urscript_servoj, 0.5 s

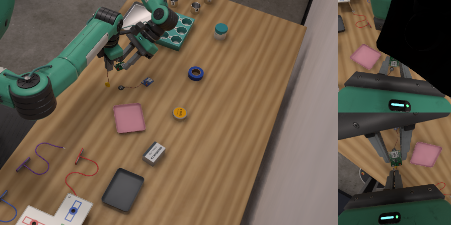R joints 103 17 -98 99 -78 83 -147, 535 12 940, -1 1 -100, 73 -69 -1, 3. L joints 94 29 -99 79 143 -81 90, 578 43 941, -52 -54 -67, -72 69 1, 29. Torso joints 543. Camera 867 -994 2127, -6 59 -80, 97 22 9
servoj([1.7999, 0.3014, -1.7187, 1.7265, -1.3634, 1.4539, -2.5571]) # right
rq_move(248) # right
servoj([1.6337, 0.4986, -1.7240, 1.3844, 2.4926, -1.4122, 1.5682]) # left
rq_move(188) # left
set_torso([0.543])

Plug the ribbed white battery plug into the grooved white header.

servoj([1.7982, 0.2925, -1.7173, 1.7099, -1.3632, 1.4559, -2.5637]) # right
rq_move(255) # right
rq_move(221) # left
